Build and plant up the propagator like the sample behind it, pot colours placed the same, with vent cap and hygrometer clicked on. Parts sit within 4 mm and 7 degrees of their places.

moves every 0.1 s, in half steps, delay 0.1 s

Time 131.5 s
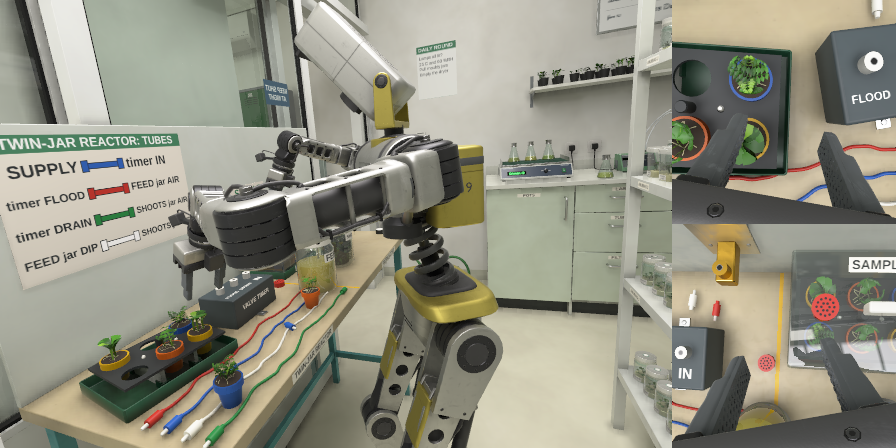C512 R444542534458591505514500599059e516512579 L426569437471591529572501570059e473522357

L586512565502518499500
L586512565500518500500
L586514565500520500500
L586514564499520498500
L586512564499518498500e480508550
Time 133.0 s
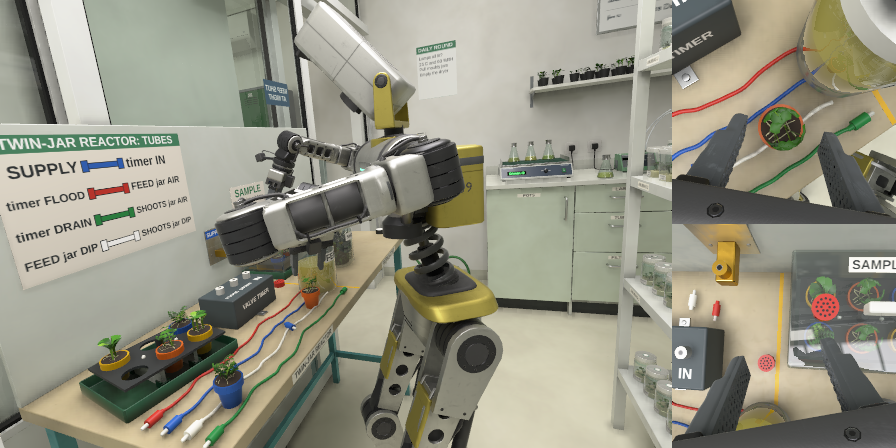C512 R444542534458591505514500599059e517512579 L474576473483591538592500539059e465528383

L499524507
L496546510
L498556510
L500554504
L502546499
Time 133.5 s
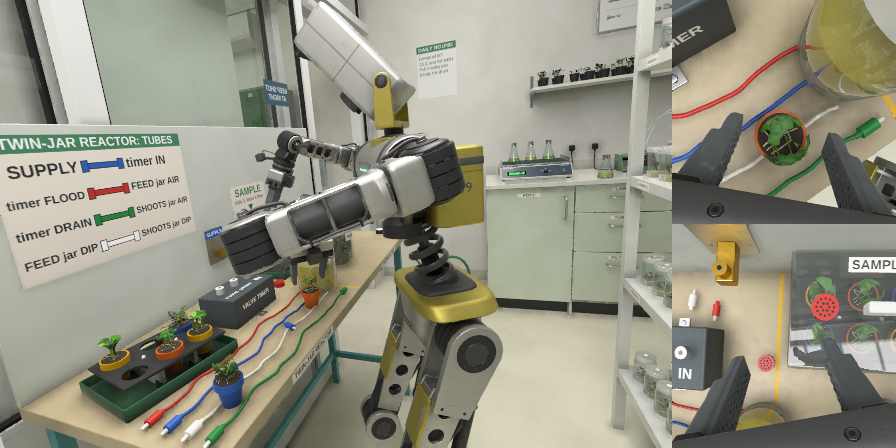C512 R444542534458591506514500599059e517512579 L474584475484591539592500539066e466533384

L499534498
L500518500
L500506500
L500500500
hold
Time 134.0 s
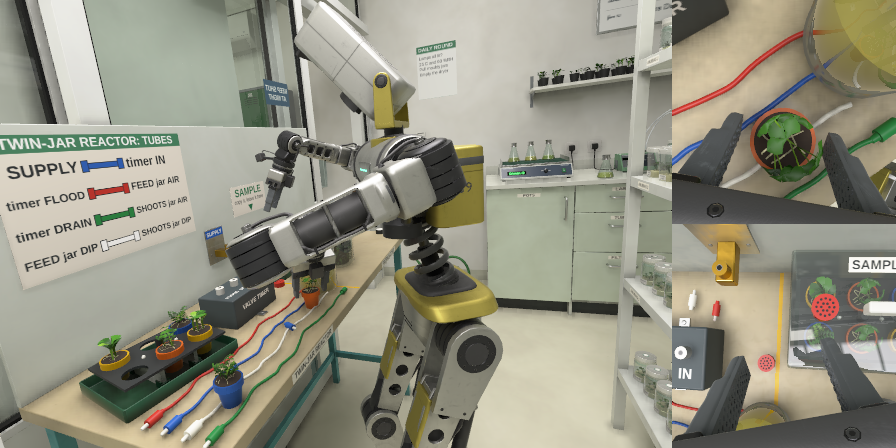C512 R444542534458591505514500599059e517512579 L474592475484591539592500539066e467537383

L500500500500500500497
hold
L500500500500500500497
hold
L500500500500500500497
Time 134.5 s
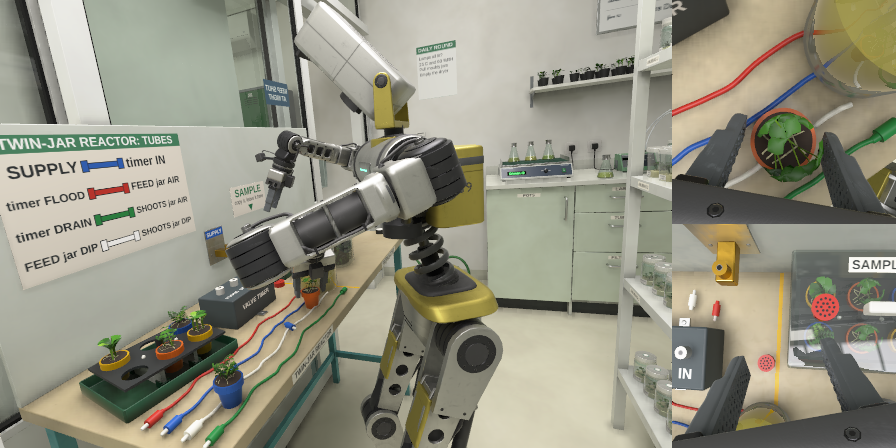C512 R444542534458591506514500599059e517512579 L474592475484591539592500539060e467537383

hold
L500500500500500500497
hold
L500498500500500500497
hold
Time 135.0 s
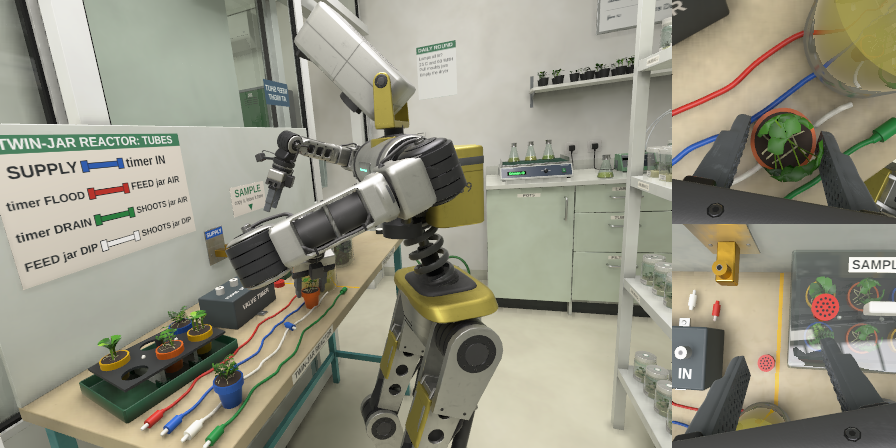C512 R444542534458591505514500599059e517512579 L474592475484591539592500539051e467537383

L500500500500500500497
hold
L500500500500500500497
hold
L500498500
L494478496500498500500
L485454491500496500500
L463444474500490500500
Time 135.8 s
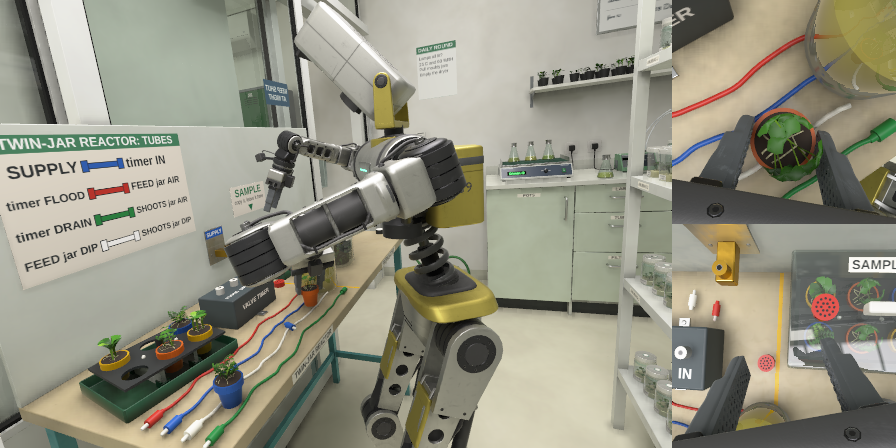C512 R444542534458591505514500599059e517512579 L473587474483591539591500540049e467535382

L439444459500484500500e497454458
L423450448500482500500
L416456440500480500500
L413464437500478500500
L411470438500476500500
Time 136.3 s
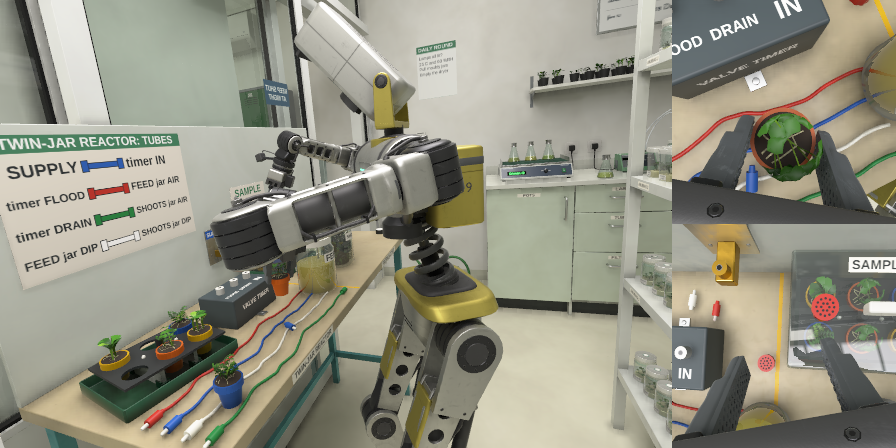C512 R444542534458591505514500599059e517512579 L455575462477591536584500554049e467526371

L408474437500476500500
L408476437500478500500
L408478437498478501500
L408478437498476501500
L410480436500476500500
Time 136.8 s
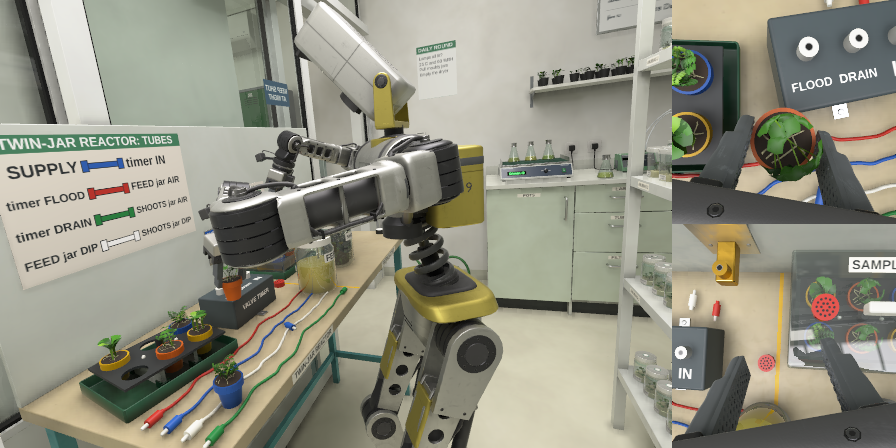C512 R444542534458591505514500599059e517512579 L427567443470591529569500573049e471521360

L409484434500476500500
L409488434500476500500
L408492437501478502500
L413502439501478502500
L422514444498480501500
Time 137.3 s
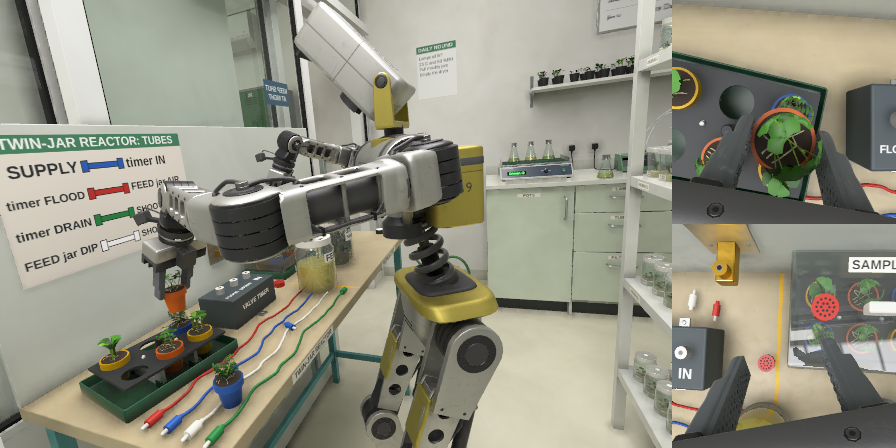C512 R444542534458591506514500599059e517512579 L403565425465591522552499586049e471520360

L447526462498486501500
L472532479500492500500
L488524492
hold
L501500502499500503500
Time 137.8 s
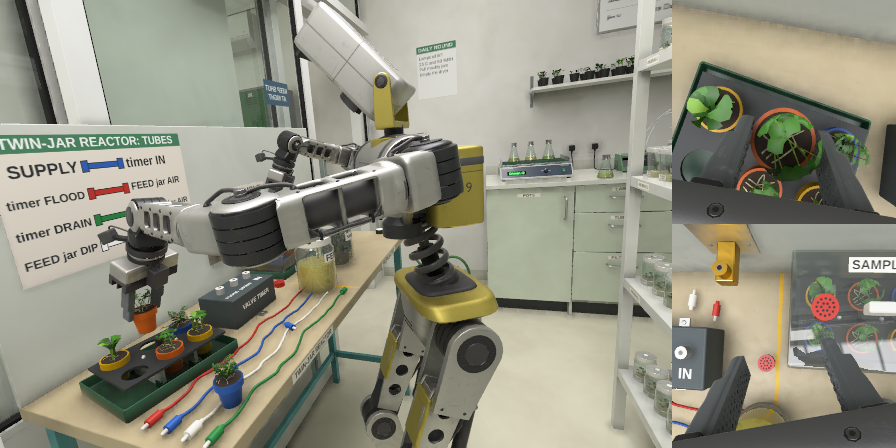C512 R444542534458591506514500599059e516512579 L395571419463591520545499589049e470522362

hold
hold
L498524501
L495550504500502500500
L498566505
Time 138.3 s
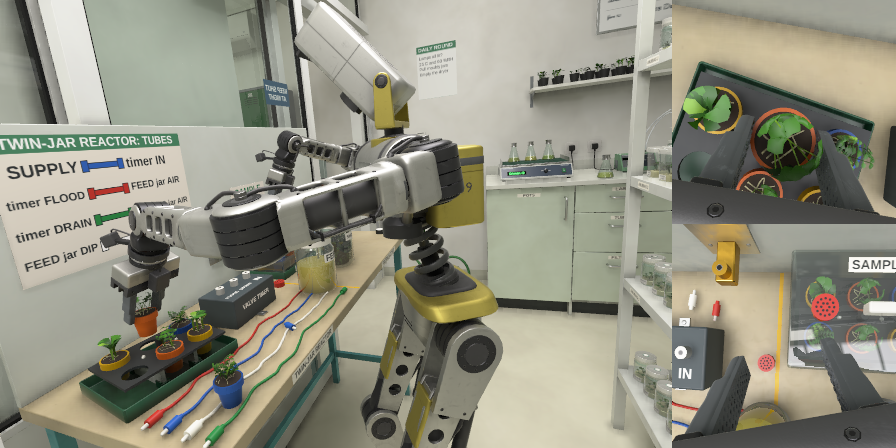C512 R444542534458591505514500599059e516512579 L395574420463591519545500589049e470523362

L499564503e502520506
L500552500e501516506
L500534500
L502518499
hold
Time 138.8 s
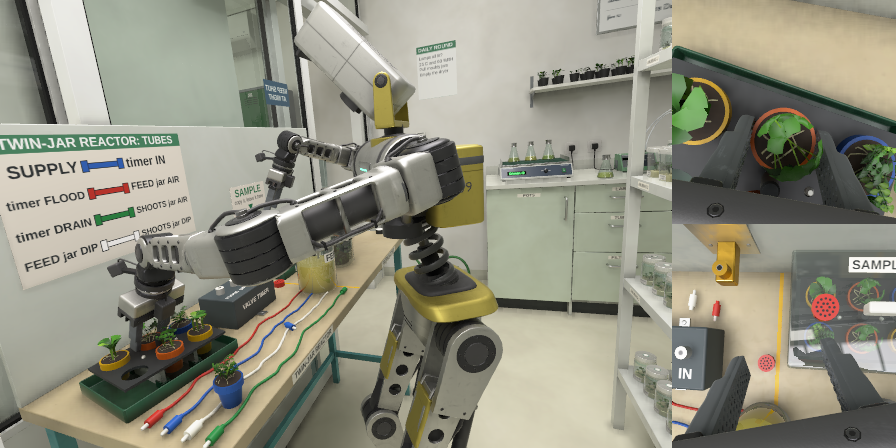C512 R444542534458591505514500599059e517512579 L394588420463591520546500589049e471529364

L500500500
hold
L500500500500500500510
hold
L500496500
L500474500
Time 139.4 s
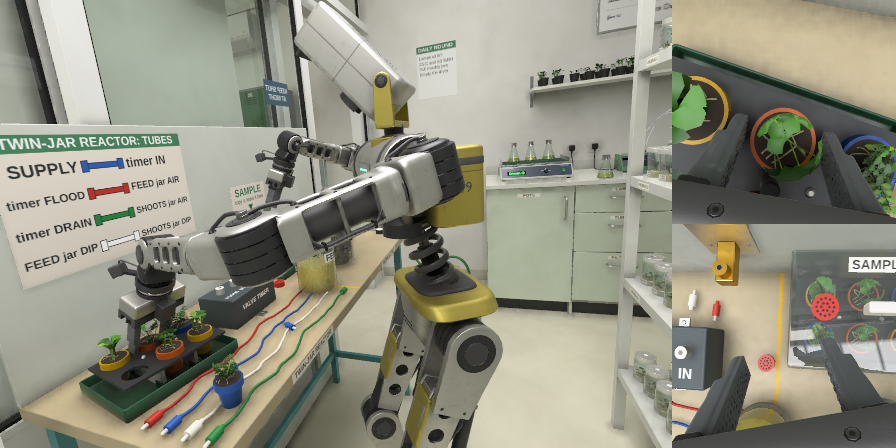C512 R444542534458591506514500599059e517512579 L394588420463591520546500589059e471529364

L500450500
L508436494500496500500
L521438487500492500500
L541450474499486498500
L562464461499480498500
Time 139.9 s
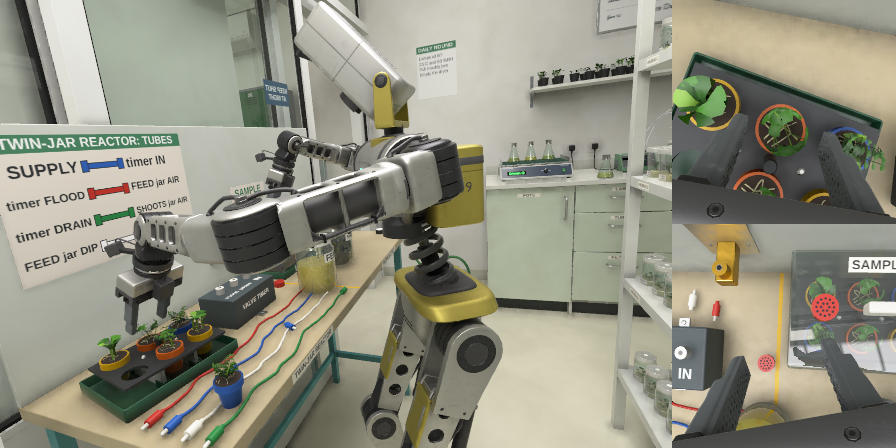C512 R444542534458591505514500599059e517512579 L396575419462591519543500590059e471523361

L577482450499474498500
L585496444499472498500
L589508445499470498500
L591514444499470498500
L591516444501470497500
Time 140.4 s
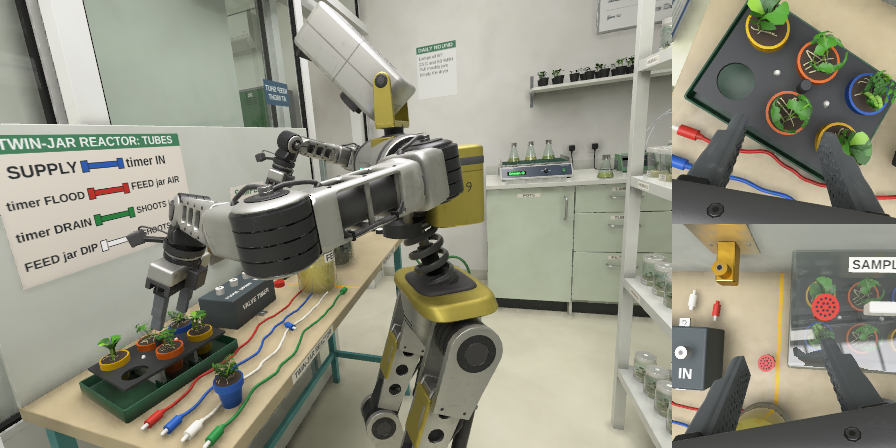C512 R444542534458591505514500599059e517512579 L419571404459591508518500598059e486521341

L589518443501470497500
L589520443499470498500
L584518447499472498500
L569514458499478498500
L548510471499484498500
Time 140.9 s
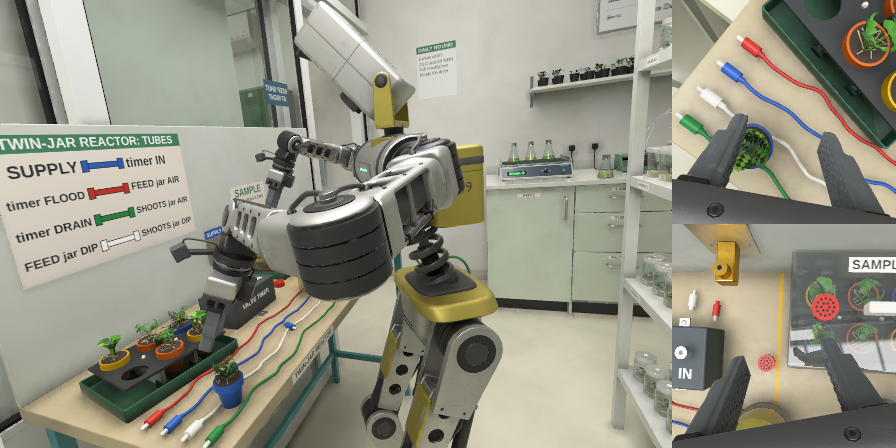C512 R444542534458591505514500599059e517512579 L441575391459591498494500600059e500522330

L524506485499490498500
L507502495
hold
hold
L488520497500502500507e496500502
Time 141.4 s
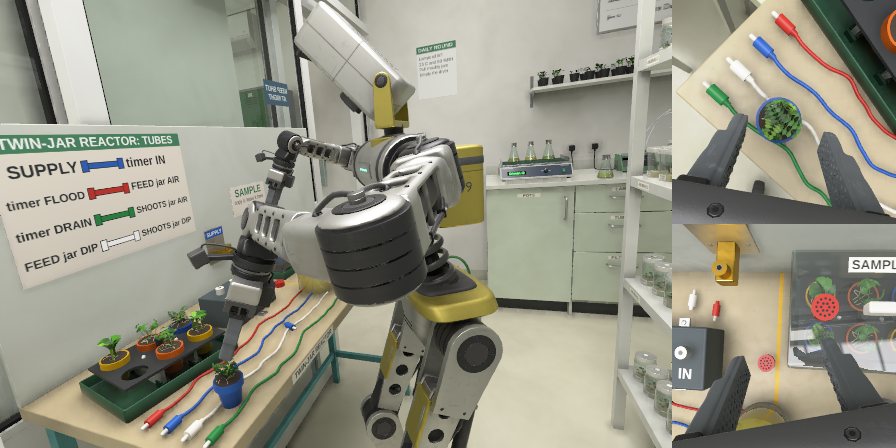C512 R444542534458591506514500599059e517512579 L447576387460591494486500599059e506522328

L477540492
L482554494
L495558498
L500550500
L500536500
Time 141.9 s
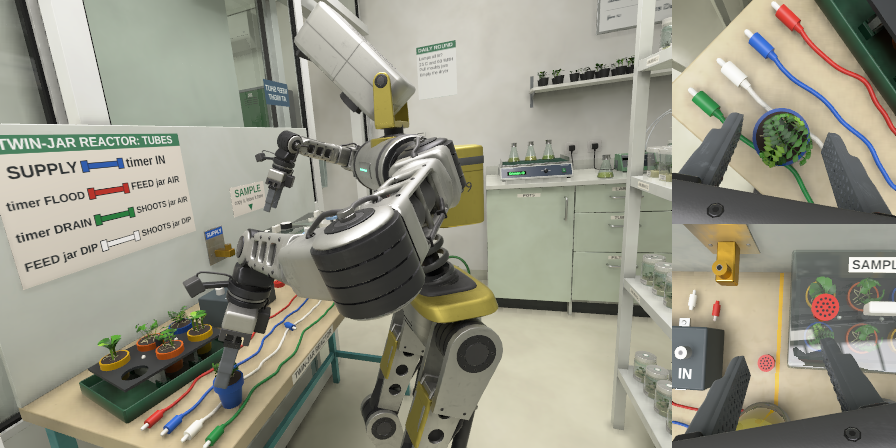C512 R444542534458591506514500599059e517512579 L444588386460591494486500599066e505525329

L500520500
hold
hold
hold
L500500500500500500497
hold
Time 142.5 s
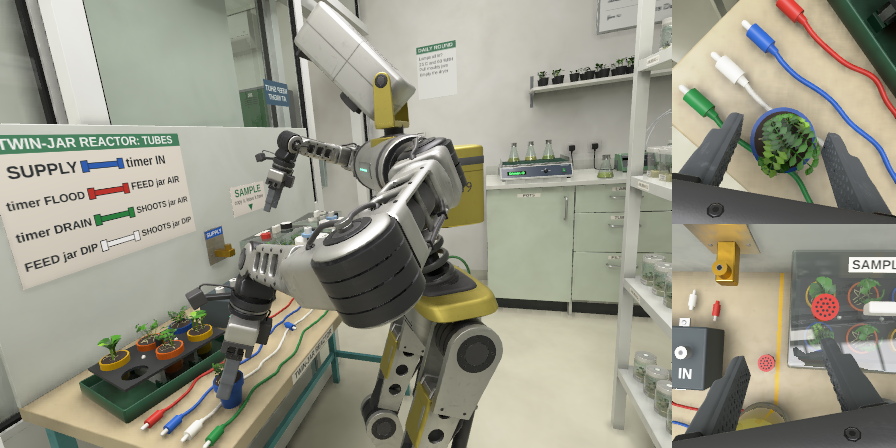C512 R444542534458591505514500599059e517512579 L444592386460591494486500599066e504528329

L500500500500500500497
hold
L500500500500500500497
hold
L500500500500500500497
